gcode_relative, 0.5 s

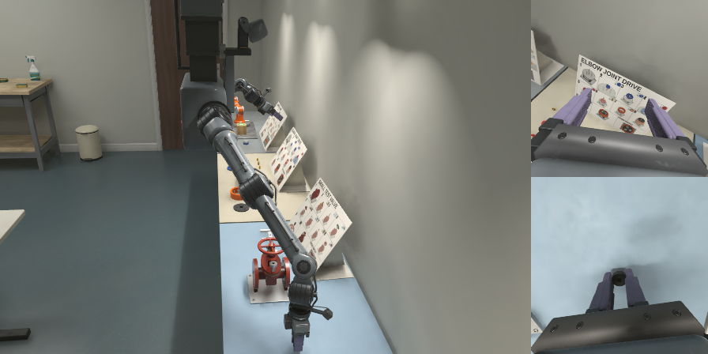R 288 -762 833, 0 0 -100, 0 -100 0, 24. L 393 547 1209, 72 26 -64, 34 -94 0, 94. Base. Camera 44 -1689 1856, 12 90 -42, 99 -12 3

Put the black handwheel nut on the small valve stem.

T1 G91 G1 X-4.4 Y31.8 Z93.1 A-0.2 B-0.1 C5.1 S0.0
